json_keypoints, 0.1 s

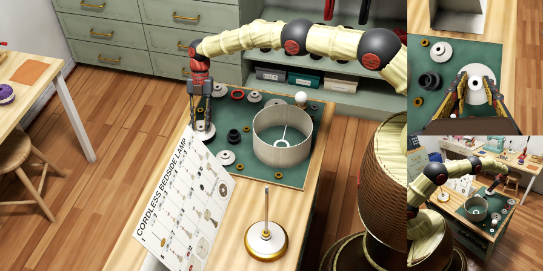R 777 -166 80, -2 43 -90, 100 4 0, 35. Base. Camera 385 994 1383, 21 -63 -75, -97 -21 -9
{"arm": {"points": [779.4, -218.0, 187.9, 749.7, -167.2, 79.8, 804.6, -164.7, 79.8]}, "base": [0.0, 0.0, 0.000]}

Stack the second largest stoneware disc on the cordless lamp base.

{"arm": {"points": [779.3, -218.5, 253.2, 754.9, -167.7, 144.9, 799.3, -165.6, 145.0]}, "base": [-0.1, 0.0, 0.000]}
